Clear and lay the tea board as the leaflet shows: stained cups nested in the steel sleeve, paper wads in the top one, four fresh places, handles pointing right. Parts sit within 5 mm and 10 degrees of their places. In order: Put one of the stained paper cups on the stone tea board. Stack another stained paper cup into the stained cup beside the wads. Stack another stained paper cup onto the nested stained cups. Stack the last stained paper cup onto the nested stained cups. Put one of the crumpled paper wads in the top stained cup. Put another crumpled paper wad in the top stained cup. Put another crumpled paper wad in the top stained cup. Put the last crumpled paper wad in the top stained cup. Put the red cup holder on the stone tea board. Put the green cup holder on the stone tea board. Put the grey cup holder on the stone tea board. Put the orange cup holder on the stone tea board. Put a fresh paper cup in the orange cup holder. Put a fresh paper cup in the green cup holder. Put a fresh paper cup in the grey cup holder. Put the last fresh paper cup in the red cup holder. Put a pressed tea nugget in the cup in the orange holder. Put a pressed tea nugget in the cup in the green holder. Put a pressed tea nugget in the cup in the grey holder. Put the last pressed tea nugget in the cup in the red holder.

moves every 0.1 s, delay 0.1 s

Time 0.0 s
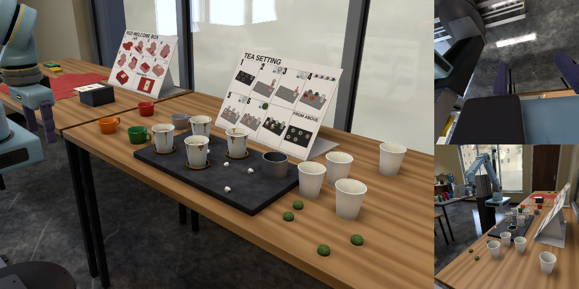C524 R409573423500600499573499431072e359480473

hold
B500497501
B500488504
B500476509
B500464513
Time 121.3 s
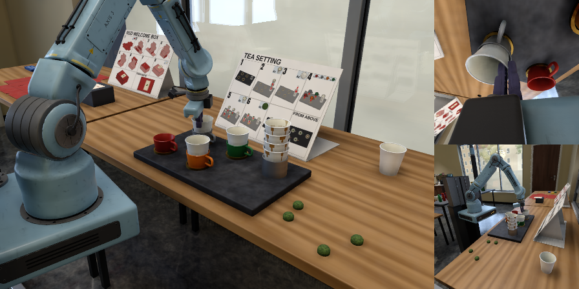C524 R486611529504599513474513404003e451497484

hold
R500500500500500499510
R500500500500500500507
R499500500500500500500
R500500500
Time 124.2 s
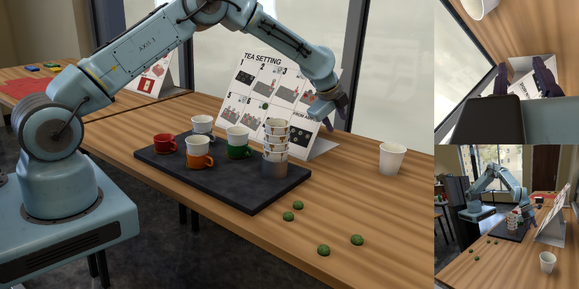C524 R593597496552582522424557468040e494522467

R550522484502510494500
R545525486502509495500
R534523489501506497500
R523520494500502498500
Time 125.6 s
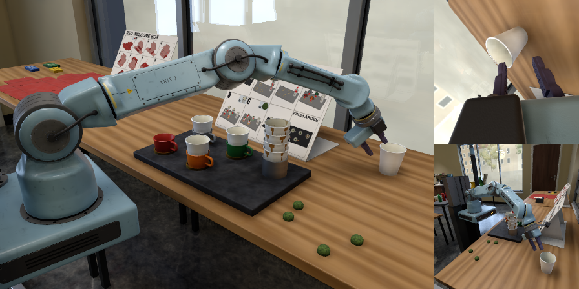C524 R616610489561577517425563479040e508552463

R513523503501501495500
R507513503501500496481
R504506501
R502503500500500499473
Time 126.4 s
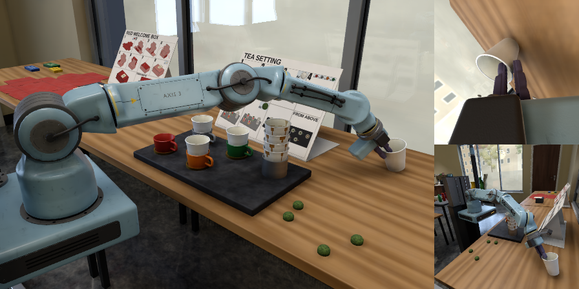C524 R621618490567573517430569481004e510563462

hold
R500500500
hold
hold
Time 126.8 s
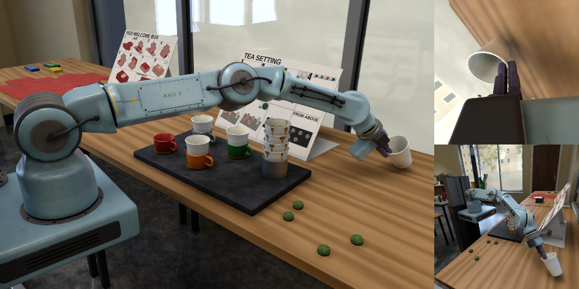C524 R621618490567573517430569481003e510562462

hold
R494487501
R487475502500499501500
R475471504500499503500
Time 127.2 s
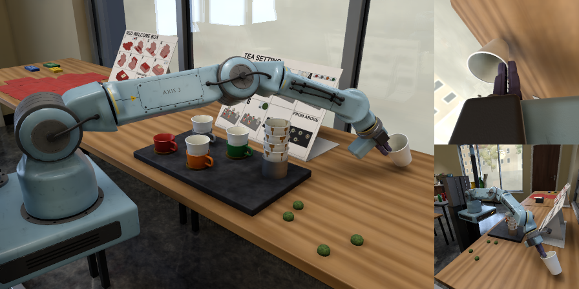C524 R618612490566573518430569481003e508553464

R466478505499499504500
R459477507498498504500
R454476507498498505500
R452476508498499506500
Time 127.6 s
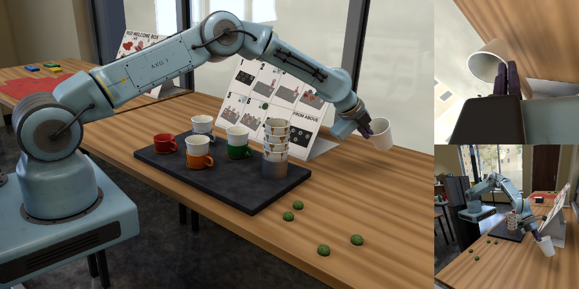C524 R601602493561577518426564478003e497529468

R451475508498499506500
R451475508498498506500
R451476507498498506500
R450477507498498506500
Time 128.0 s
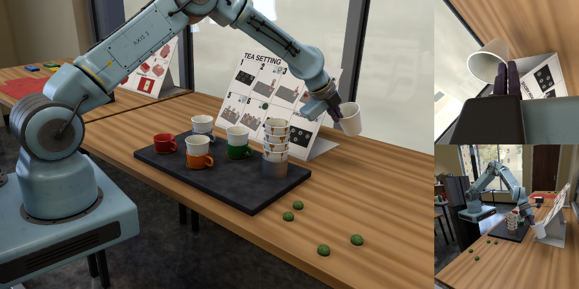C524 R580591496554582518422557474003e482510471

R450478508498498506500
R449480508498499506500
R448483508498499506500
R447485508498498506500
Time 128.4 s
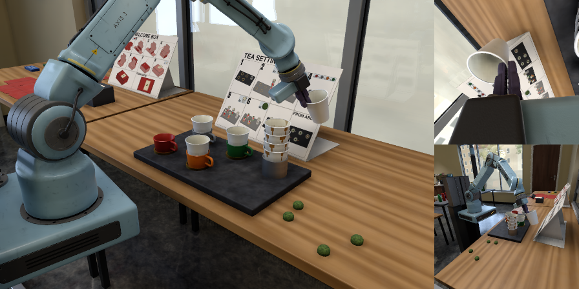C524 R557583500547587517418550471003e466496473

R447487508497498506500
R446490509497498506500
R445494509497498506500
R446497508497499507500
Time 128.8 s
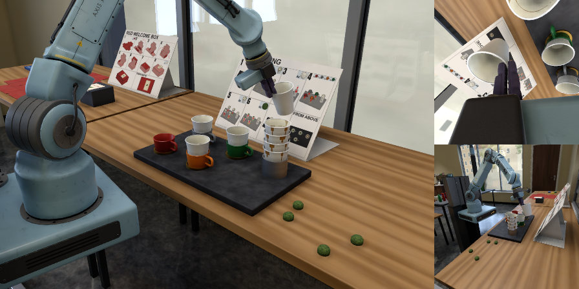C524 R533578504538591515416541466003e449487473

R445500509498499507500
R445503509498498506500
R445505509497498506500
R446508509497498506500
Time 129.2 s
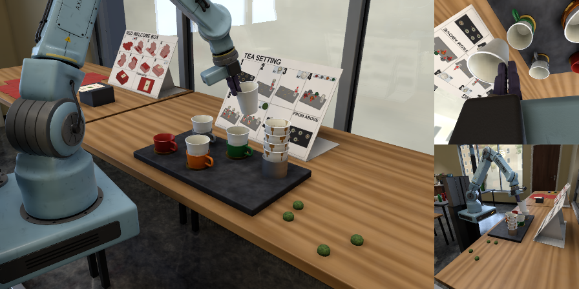C524 R508579508529595513413532462003e435482471

R446511508497498505500
R446512508497498506500
R446512509497498506500
R448513508497498505500
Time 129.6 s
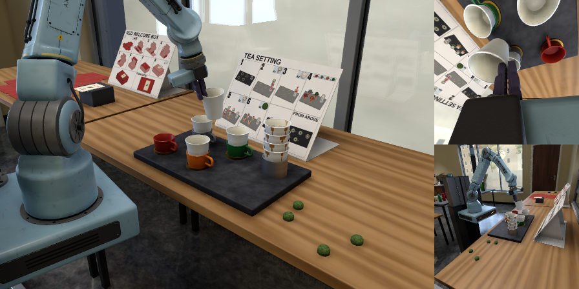C524 R484584511521597510412523458003e424481471

R447515508498498505500
R448518508498498505500
R451521507498499505500
R458523506498499504500
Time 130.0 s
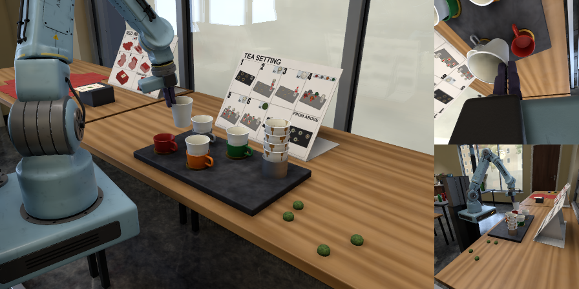C524 R461592515513599507412515456003e414482473

R470521505
R482515503
R492507501
hold
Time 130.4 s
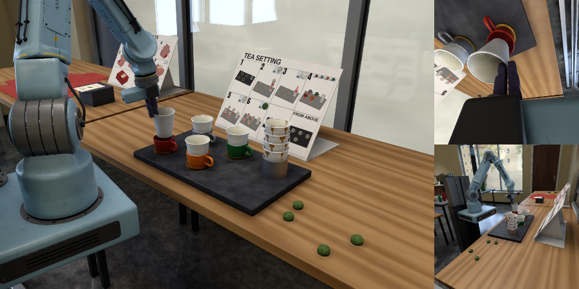C524 R452599516512599506412513455003e411484477

hold
hold
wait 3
R500511500498500498500
R500522500496500497500
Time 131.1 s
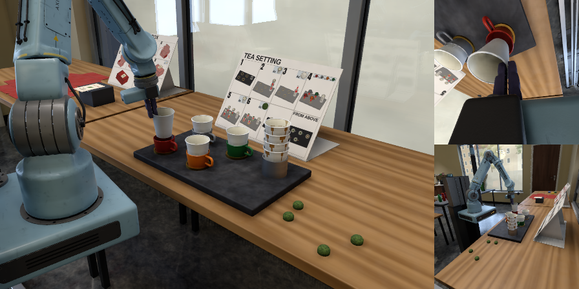C524 R453601516513599505412514455003e411485478

R499525500
R500521499499500499500
R500514499
R500508501
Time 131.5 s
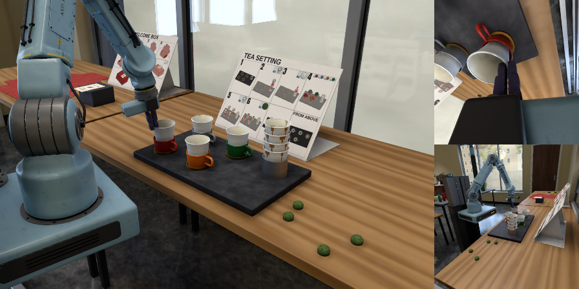C524 R452610516515599502412514454003e411491486

R500504500
R500501500
hold
hold
R500500500500500501510
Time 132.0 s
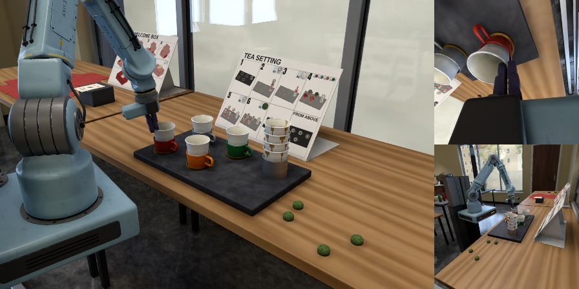C524 R452611516515599502412514454003e412491486

R500500500500500500507
hold
hold
hold
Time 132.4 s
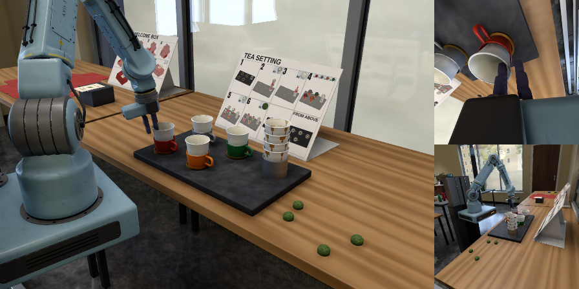C524 R452611516515599502412514454013e412491486

hold
hold
R500486500e498492490
R501472498
R512473487500501501500
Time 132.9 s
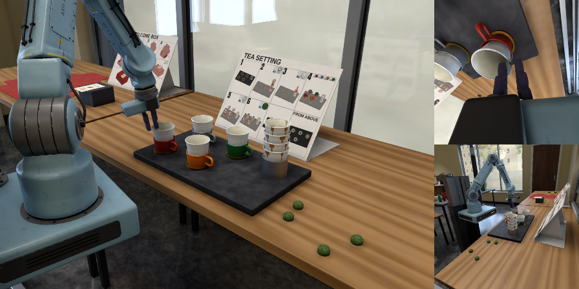C524 R453604516515599502412514454013e410488482

R525483475499502502526
R535494466499502502500
R536501462500502501500
R536505462500502501500
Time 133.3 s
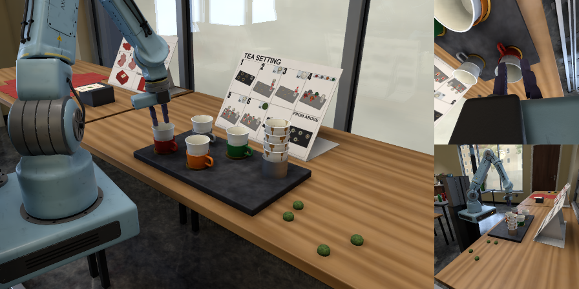C524 R466601502513599502411512457034e422483475

R537506462500503501500
R537506463500503501500
R537506462500502502500
R536506462499502502500
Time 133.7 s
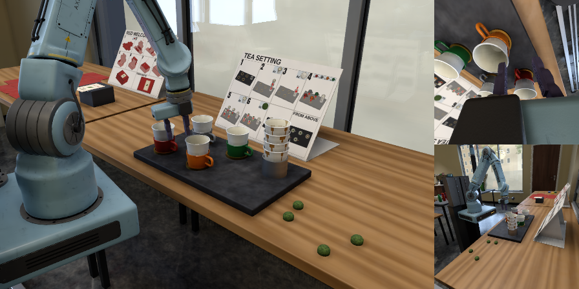C524 R482603485510599501409510460039e439482469

R536506462499502501500
R536506463500502501500
R537506462500503502500
R537506462
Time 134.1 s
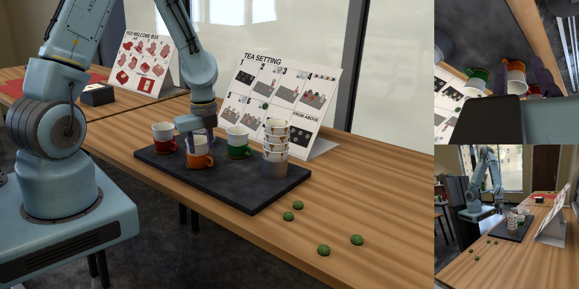C524 R499606468508600500407507463039e455484462

R537506463500502501500
R537506462500502501500
R537507462500502502500
R537506462500503501500
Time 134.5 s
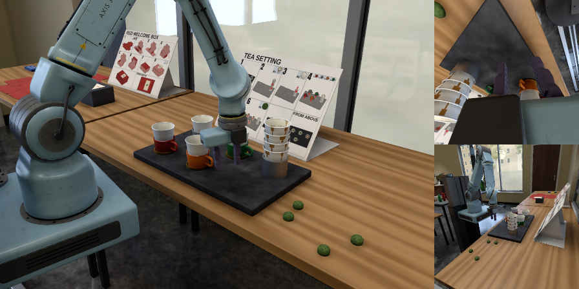C524 R515609451506600500406505466039e470488454

R536506463500503501500
R536506463500502501500
R537506462500502501500
R537506462500502501500
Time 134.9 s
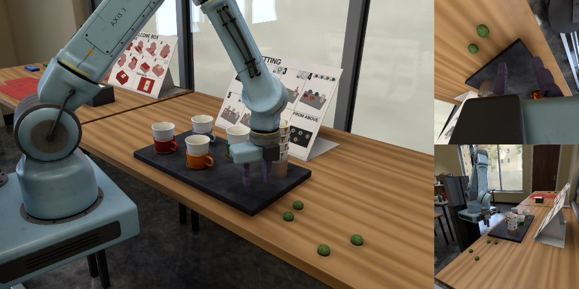C524 R531611434504600500405503469039e482495445

R537507463500502501500
R537508463500502501500
R537510462500502501500
R535515463500502501500
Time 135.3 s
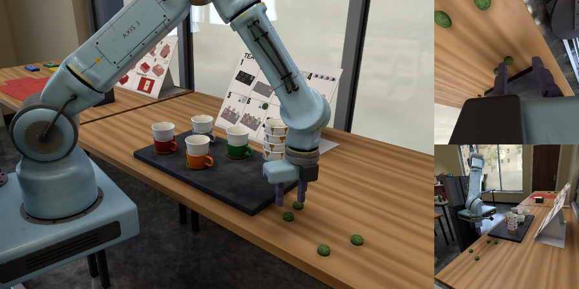C524 R548615417501600500404501472039e494505436

R533519467500502501500
R525520475
R517518483
R508510492
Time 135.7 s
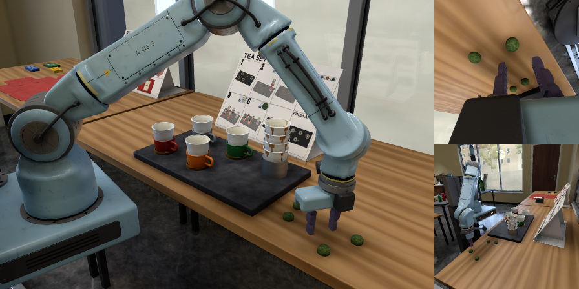C524 R559623406500600500403500474039e504517429

R502503498
R500500500
hold
hold
hold
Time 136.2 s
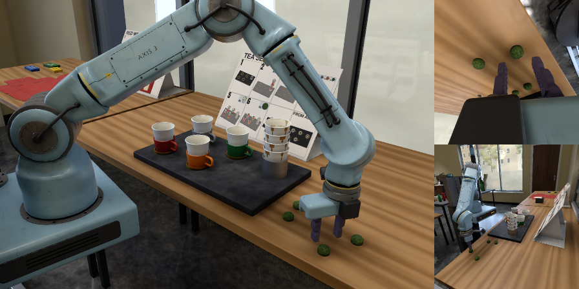C524 R560624405500600500403500474039e504517428

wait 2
R499511500
R498521500
R497521499
R497512499500500500481
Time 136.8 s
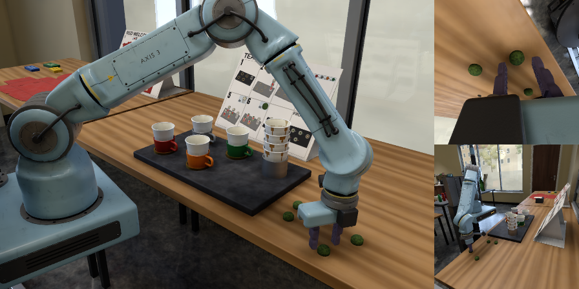C524 R559631405500600500404500474039e507521428

R498506499
R499503500
R500501500
R500501500
